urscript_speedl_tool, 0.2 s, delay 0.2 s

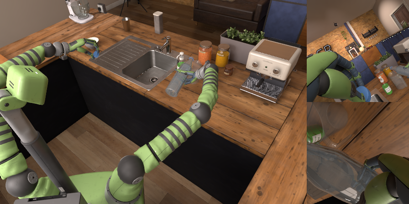R 90 907 1218, -88 0 48, 7 99 12, 72, tips 10 6 148, 24 93 144, 6 94 145. L -400 678 1150, 51 79 35, -65 62 -45, 32, tips 16 -18 147, 24 -66 144, 6 -65 144. Camera 1110, -6 69 72, 100 8 0

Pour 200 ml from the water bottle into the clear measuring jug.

speedl(in_tool([0.000, 0.000, 0.000, 0.00, 0.00, 0.00]), a=5) # right
rq_move(132) # right
set_thumb([0.000, 0.000, 0.000]) # right
set_index([0.000, 0.000, 0.000]) # right
set_middle([0.000, 0.000, 0.000]) # right
speedl(in_tool([0.000, 0.000, 0.000, 0.00, 0.00, 0.00]), a=5) # left
rq_move(217) # left
set_thumb([0.000, 0.000, 0.000]) # left
set_index([0.000, 0.000, 0.000]) # left
set_middle([0.000, 0.000, 0.000]) # left
